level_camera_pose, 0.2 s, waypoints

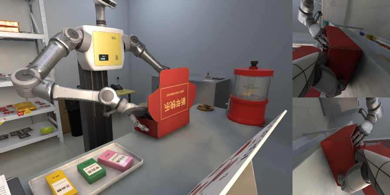R 4 329 666, 51 71 -48, 69 -1 72, 4, tips 21 59 125, 25 79 136, 8 78 138, -15 78 131. L 193 330 859, 51 68 -52, 70 2 71, 6, tips 19 -52 128, 27 -74 136, 7 -75 135, -14 -75 134. Base. Camera 1165, 0 25 97, 100 0 0
R501582416551571452569499572004t500500500i500500500m500500500r500500500 L548582465551568448570502571006t500500500i500500500m500500500r500500500 B500500500

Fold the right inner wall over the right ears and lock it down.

R500582409551571452570499572000t504516490i499493499m499490497r501494499 L548582457551569448570502571000t501494497i500502500m500502499r500502500
